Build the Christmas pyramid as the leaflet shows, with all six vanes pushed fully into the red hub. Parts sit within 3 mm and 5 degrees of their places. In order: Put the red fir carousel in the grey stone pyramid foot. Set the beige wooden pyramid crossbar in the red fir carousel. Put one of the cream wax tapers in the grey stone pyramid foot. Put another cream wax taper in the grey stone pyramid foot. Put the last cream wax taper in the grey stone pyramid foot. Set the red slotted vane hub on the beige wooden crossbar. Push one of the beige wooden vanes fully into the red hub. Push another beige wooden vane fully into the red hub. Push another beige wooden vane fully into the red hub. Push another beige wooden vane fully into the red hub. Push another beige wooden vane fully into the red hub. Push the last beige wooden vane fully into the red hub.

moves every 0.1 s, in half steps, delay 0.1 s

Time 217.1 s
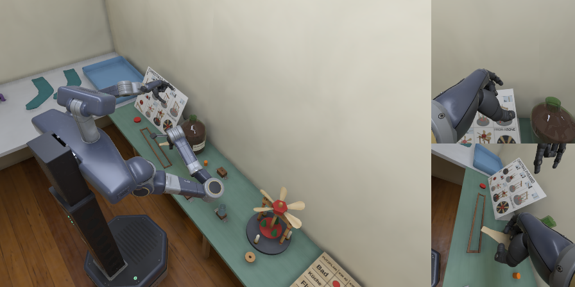C547 R461777505494600508487492599015t517526607i518566608m507544565r490542558l478541552e514757417 L454742557565576507456545422048t515496625i515410626m506456574r490460566l479461559e344751556

R552430440505524493500 L565500422501514494500e573498514
R554436436507526493500 L565500420499516496500e579494509
R557444433507528493500 L565498422499516496500e580494504
R563454428505530493500 L565498422501516494500e581498498
R564462426505532493500 L565498422501516494500e580498494
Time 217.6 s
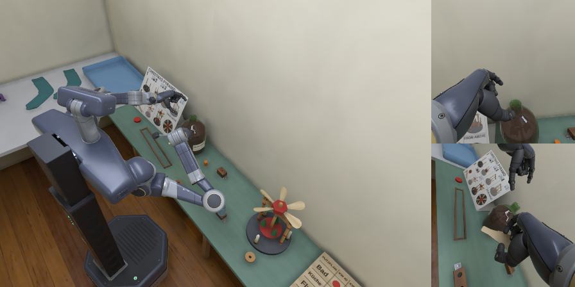C547 R477760488503599514512486598015t517526607i518566608m507545564r490542557l478541552e513751397 L473742535569573498448547429048t515496625i515410626m506456574r490460566l479461559e366750558

R566470423506532491500 L566500423501514494500e578498490
R566480423506532491500 L566502423501514494500e578500484
R566488423507532493500 L564508424501516494500e577506476
R568494423506534491500 L564516424501516494500e572512473
R568498423508534490500t499501499i500496499m500500501 L562526426501514494500e568518470
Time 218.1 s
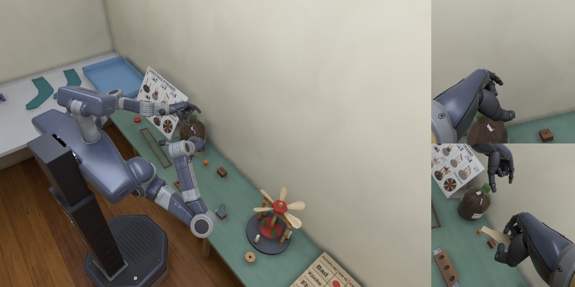C547 R496755467516597518540477589015t517526607i518566608m507545564r490542557l478541552e500758374 L492743514571569488440551438048t515496625i515410626m506456574r490460566l479461559e387750553

R566498423508534490500t499502499r500500501l501499501 L559534429499514494500e561524467
R566498423506534491500t499501499i500497499m500499502r500499502 L555544431499514494500e551532467
R566498423506532491500m500499502l501499502e448558481 L554554436501512494500e545536466
R566500423506532491500e458570505 L549564443501512496500
R566500425506534491500m500500501r500500501e467570520 L545570445501510496500
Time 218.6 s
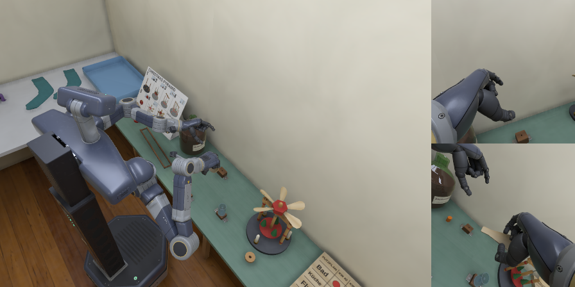C547 R516754445530594518563466570015t516526607i517566608m507544567r490541559l479540554e484774365 L509755494572566479435554446048t515496625i515410626m506456574r490460566l479461559e402758544

R566498425506534491500e475564529 L544574448499510494500
R566498425506534491500i501496499e479556532 L542578450499510496500
R566500425506534491500t500502498r500500499e484550537 L540578452499510496500
R566498425508534490500i501495498m500500499l500501499e491544540 L538578451499510496500
R566498425508534490500t500503498m500500498r500501498e495538540 L540578452501510496500
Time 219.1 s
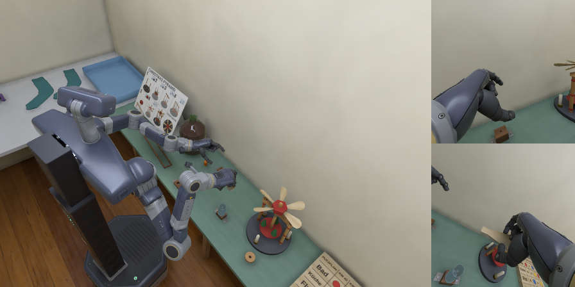C547 R535755424542590513579457543015t516526607i518566608m507544567r490542560l479540554e478789374 L521777479572564472432556453048t515496625i515410626m506456574r490460566l479461559e409771532

R568498425506536491500l500501499e501530542 L542576452501508496500
R568498427506534491500l500500499e500522533 L540576452499508496500
R568498427506534491500e497514515 L540576452499510494500
R568498425506534489500e497506507 L539572455499508494500
R568498427508534488500e501504506 L535568457499508496500
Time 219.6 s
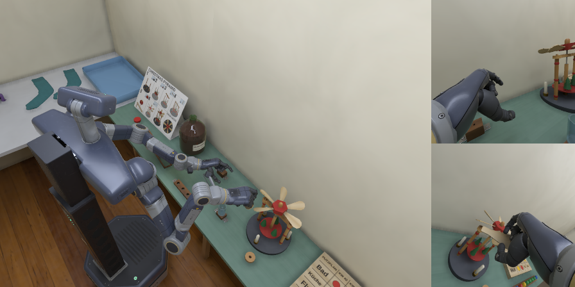C547 R555755402552586504585448513014t517526606i518566608m507544565r490542558l478541553e478794380 L533799465571561466430559460048t515496625i515410626m506456574r490460566l479461559e414781515

R568496427508534488500 L525550469500506498500
R569496429508534488500 L515530483
R566506434506534491500 L507510495500500498500
R557520443506530491500
R539538477503518493500
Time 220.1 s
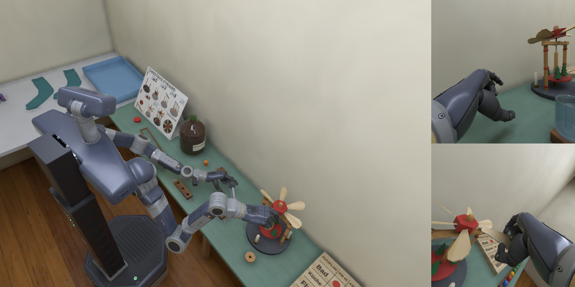C547 R574757382558581493580442483014t517526606i518566608m507544565r490542558l478541553e480794383 L539809459571560463429560463048t515496625i515410626m506456574r490460566l479461559e417784506

R520550511501506496500e478526522
R511536529
R507518527t500501499i500496498
R503504518i500497499m500500501r500499501l501500501
Rm500500502
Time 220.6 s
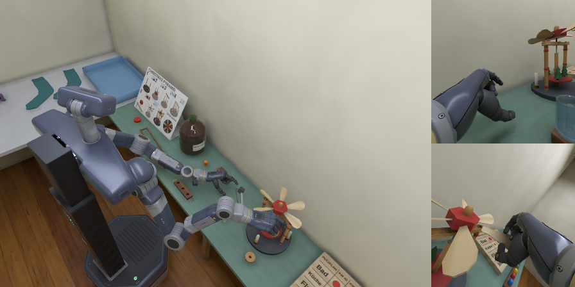C547 R579766384559580491577441478014t517526607i517566608m507544565r490542558l478541553e477799387 L539809459571560463429560462048t515496625i515410626m506456574r490460566l479461559e417784506

Rt500500499r500499502l501499502
hold
hold
hold
R496498503 L496498501
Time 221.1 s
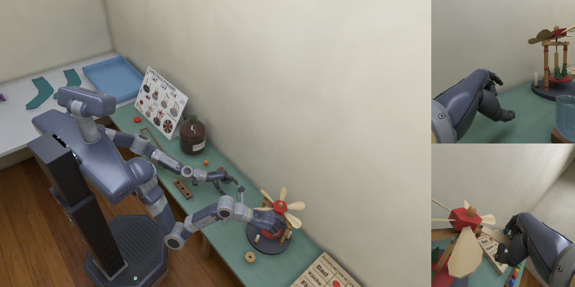C547 R580766385559580491577440478015t517525606i517566608m507544567r490541560l479540555e477799387 L539809459571560463429560462048t515496625i515410626m506456574r490460566l479461559e417784506

R494498503 L494498503
hold
R496496501
hold
hold
R499498504494504501500
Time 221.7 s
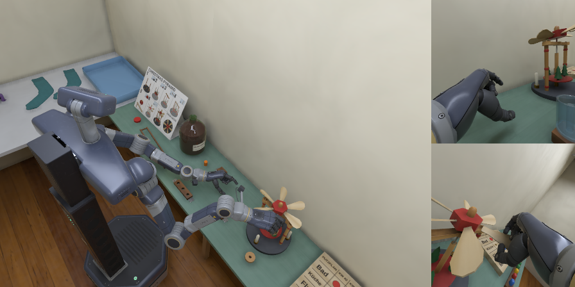C547 R579766385559580491577440478015t517525606i517566608m507544567r490541560l479540555e477799387 L539809460571560463429560463048t515496625i515410626m506456574r490460566l479461559e416784507

R499496508490506500500
R499494508490506500500
R499494506492506499500
hold
R498498500498502500500
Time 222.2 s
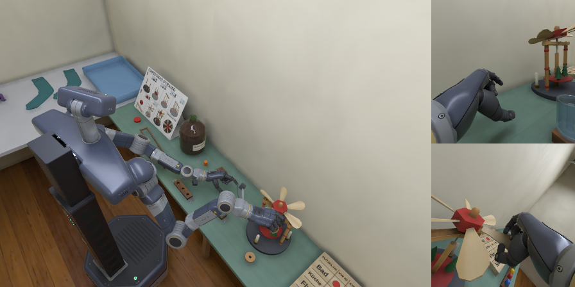C547 R580765387558579482576439479015t517525606i517566608m507544567r490541560l479540555e478798389 L539809460571560463429560462048t515496625i515410626m506456574r490460566l479461559e416784507

hold
hold
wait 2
R499498504
R501500508502500500500
R502500510
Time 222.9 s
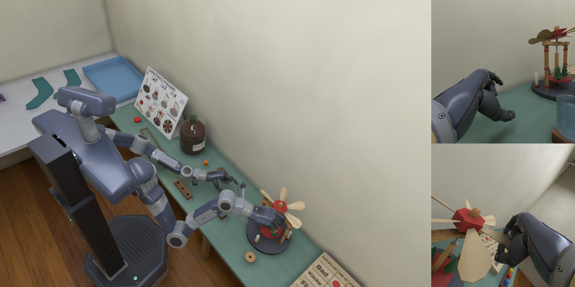C547 R580765387558579482576439478015t517525606i517566608m507544567r490541560l479540555e479798389 L539809460571560463429560462048t515496625i515410626m506456574r490460566l479461559e416784507

R502500510
R500500510
R500500510
R502498512
R502498510
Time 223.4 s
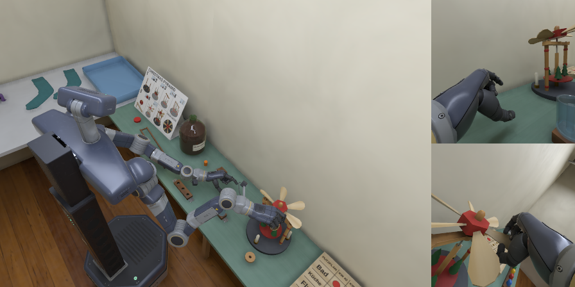C547 R581766390558579482576439478015t517525606i517566608m507544567r490541560l479540555e480798390 L539809460571560463429560462048t515496625i515410626m506456574r490460566l479461559e416784507

R499500506
hold
R498498502500498500500
hold
Rt500501500i501496498m500500501
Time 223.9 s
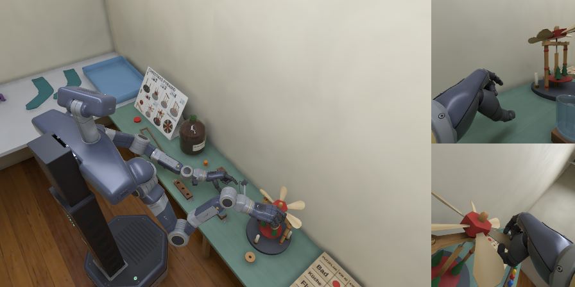C547 R582766391558580483577439479015t517525606i517566608m507544567r490541560l479540555e480798391 L539809460571560463429560463048t515496625i515410626m506456574r490460566l479461559e416784507

Ri501497499
Rt500501500i500499500m499500500
Rt500499499i500501500m500500499
Rt500497500i500503500
Rt500496501i500504500
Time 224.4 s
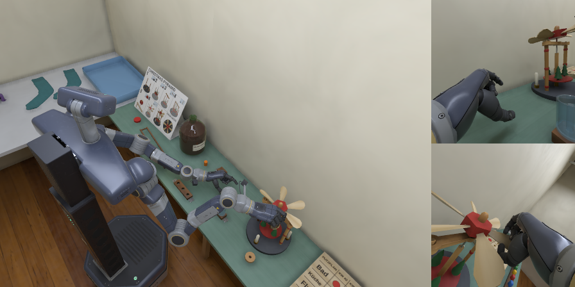C547 R582766391558580483577439479015t517525606i517566608m506544567r490541560l479540555e480798391 L539809460571560463429560462048t515496625i515410626m506456574r490460566l479461559e416784507

Rt499494500i499508500m500500501r500500501l500500501
Rt499495500i498508500m500500504r500500502l500500502
Rm500500505r500498503
R496498499m500500505r500499503l500500502
Rr500499503l500500502
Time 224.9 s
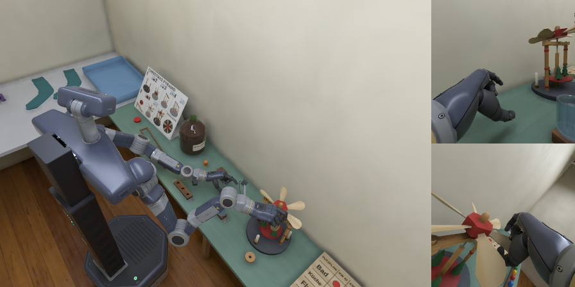C547 R582766391558580483577439479027t516518607i516576608m506544571r490540563l479540556e480798391 L539809460571560463429560462048t515496625i515410626m506456574r490460566l479461559e416784507

R496496499m500500502
R488484502r500500502l500500502
R481470505
R479452506
R482434503l500499501e537464481
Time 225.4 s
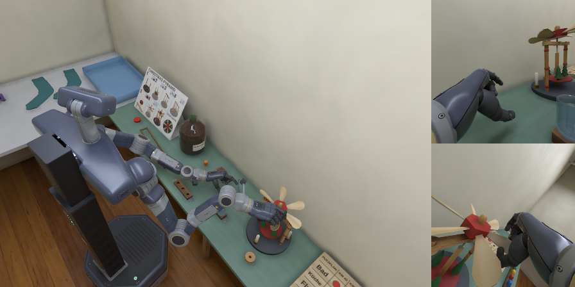C547 R579762392558580483577439479027t516518607i516576608m506544574r490540566l478540559e482796390 L539809460571560463429560462048t515496625i515410626m506456574r490460566l479461559e416784507

R490418502e549448477
R496410501e556438482
R496412501e552436487
R496422501
R496442501
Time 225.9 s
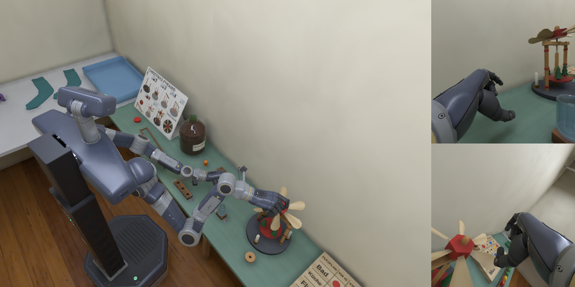C547 R578740392558580482577439479027t516518607i516576608m506544574r490540566l478539560e496781385 L539809460571560463429560462048t515496625i515410626m506456574r490460566l479461559e416784507

R496464501
R498482498
hold
hold
R496498501
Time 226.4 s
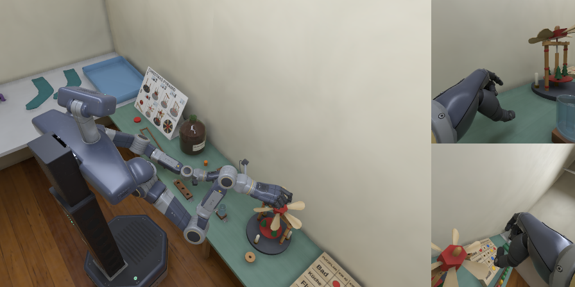C547 R578733392558580483577439479027t516518607i516576608m506544574r490540566l478539560e498777385 L539809460571560463429560462048t515496625i515410626m506456574r490460566l479461559e416784507

Rt501500500
Rt514507503i500507502m500500507r500500501
Rt539525501i501532507m498510532r499500516l500500504
Rt550545490i503549501m497553551r496526548l497508529
Rt539560475i509554487m498597528r493577547l487544544
Rt508561467i508534485m500598494r493598517l481574526
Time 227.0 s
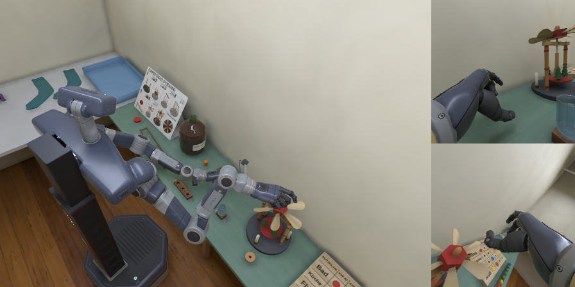C547 R578733392558580483577439479035t569559600i519625610m503593627r487564615l476547591e498777385 L539809460571560463429560462048t515496625i515410626m506456574r490460566l479461559e416784507

Rt490544473i508517488r496575488l482571499
Rt487524485i504504496m501512492l494539486
Rt492507497i502497503m500492506r500509492l500515489
Rt495494510i502486512m500448522r501478513l502498502
Rt489485517i502480516m501405497r505424512l507458514
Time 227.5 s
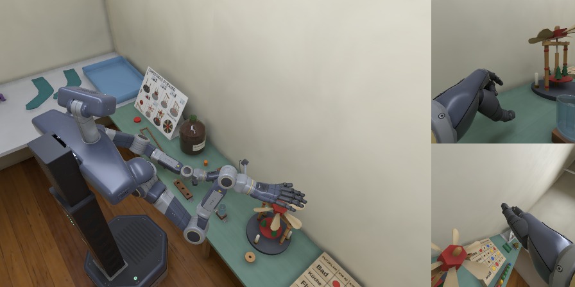C547 R578733392558580483577439479019t558601577i527636604m504633618r483635606l460618590e498777385 L539809460571560463429560462048t515496625i515410626m506456574r490460566l479461559e416784507

Rt480480517i502478515m501407456r507400474l515422494
Rt478485511m500444442r506427445l516429462
Rt484490505i501493504r503473445l516464454
Rt493498498i500494503
Rt499498500i500495503m500500493l500500489
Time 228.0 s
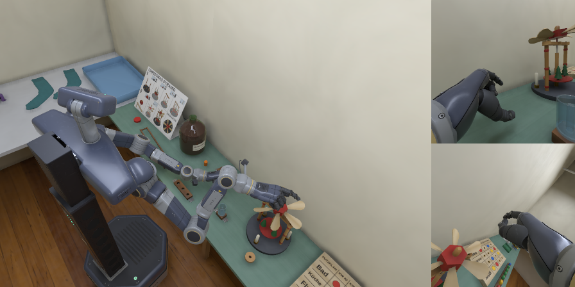C547 R578733392558580483577439479000t533580594i529614619m505540569r490537561l478537560e498777385 L539809460571560463429560462048t515496625i515410626m506456574r490460566l479461559e416784507

R498498500t500498501
R500504510501496506500t500497501l500501496
R502512522502492514500
R504518536503488520500
R506524546504486526500
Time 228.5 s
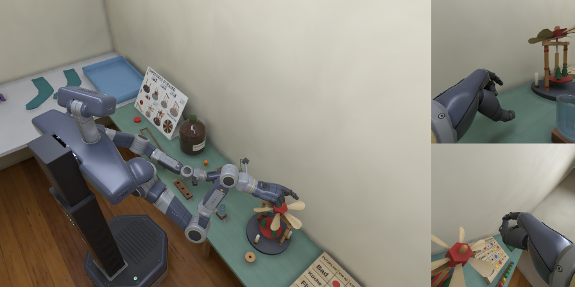C547 R579736397551585487583447482000t533578594i529610622m505540564r490537559l478538554e500775386 L539809460571560463429560462048t515496625i515410626m506456574r490460566l479461559e416784507

R507530550507484527500
R507530550507482529500
R507530552505482530500
R507528552505482530500e519474517
R507530552507482527500
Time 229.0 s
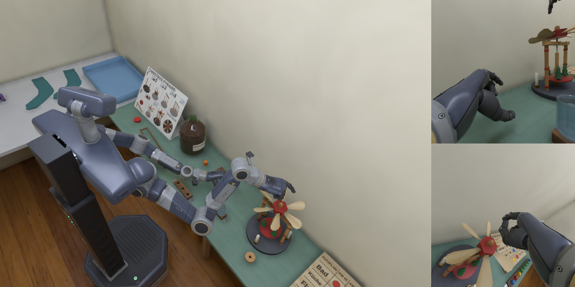C547 R581746412527596498596473495000t533578594i529610622m505540564r490537559l478538554e506768392 L539809460571560463429560462048t515496625i515410626m506456574r490460566l479461559e416784507

R507530552507482527500
R507530552505482530500
R507530552505482530500
R507530550507482527500
R508526545506484523500
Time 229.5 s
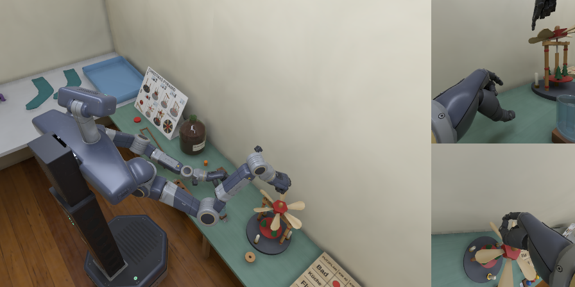C547 R582755426499600506599501511000t533578594i529610622m505540564r490537559l478538554e511762400 L539809460571560463429560462048t515496625i515410626m506456574r490460566l479461559e416784507

R504520534503490518500
R500510520502494510500
R497504509503496504500
R498498502
R498498500500500500500
